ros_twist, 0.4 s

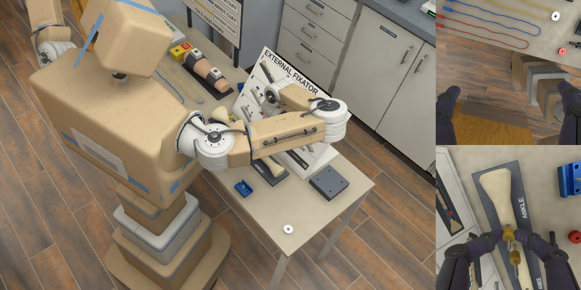R 323 -289 89, 0 2 -100, -82 57 1, 11, tips 0 -14 145, 0 14 146. L 299 282 326, 0 0 -100, 0 -100 0, 126, tips 0 75 146, 0 -74 147. Base. Camera -402 -587 1215, 47 33 -82, 57 -82 0

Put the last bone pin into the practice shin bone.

right_twist: {linear: {x: -0.001, y: 0.001, z: -0.006}, angular: {x: 0.00, y: 0.00, z: 0.00}}
right_gripper: {position: 0.009}
right_thumb: {thumb_x: 0.000, thumb_y: -0.029, thumb_z: 0.012}
right_index: {index_x: 0.000, index_y: 0.045, index_z: 0.018}
left_twist: {linear: {x: 0.000, y: 0.001, z: 0.000}, angular: {x: 0.00, y: 0.00, z: 0.00}}
left_gripper: {position: 0.126}
left_thumb: {thumb_x: 0.000, thumb_y: 0.000, thumb_z: 0.000}
left_index: {index_x: 0.000, index_y: 0.000, index_z: 0.000}
cmd_vel: {linear: {x: 0.000, y: 0.000}, angular: {z: 0.000}}
